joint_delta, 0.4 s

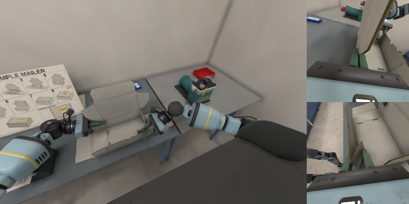R joints 57 43 -52 105 93 -56 123, 437 -87 820, -1 81 -59, 100 2 1, 29. L joints 74 32 -62 64 -44 62 -93, 570 92 845, 0 -96 -27, -100 0 2, 3. Torso joints 426. Base. Camera 178 -31 1334, 63 -27 -73, -39 -92 0

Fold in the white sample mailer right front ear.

R498551530493549465454535 L499500501500500500498497
